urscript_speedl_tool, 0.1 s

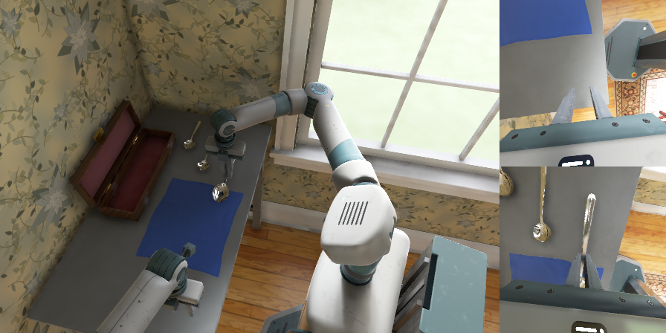R -79 1046 827, 0 100 1, 97 0 -23, 9. L -176 1002 326, 0 100 -1, 97 0 -23, 36. Base. Camera 1896, 0 77 64, 100 0 0

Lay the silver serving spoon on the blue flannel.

speedl(in_tool([-0.240, -0.046, 0.009, 0.00, 0.00, 0.00]), a=5) # right
rq_move(255) # right
speedl(in_tool([0.000, 0.000, 0.000, 0.00, 0.00, 0.00]), a=5) # left
rq_move(182) # left
set_base([0.000, 0.000, 0.00])
